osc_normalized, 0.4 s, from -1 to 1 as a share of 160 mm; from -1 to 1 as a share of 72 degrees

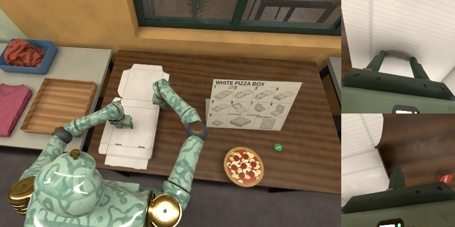R 619 -157 48, -1 0 -100, -2 -100 0, 0. L 494 62 15, 0 0 -100, -1 -100 0, 70. Base. Camera 139 -273 997, 42 7 -90, 10 -99 -3

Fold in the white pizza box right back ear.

[0.231, 0.266, -0.038, 0.001, -0.002, 0.000, 1.00, 0.000, 0.000, 0.000, 0.000, 0.000, 0.000, -0.29, 0.000, 0.000, 0.000]
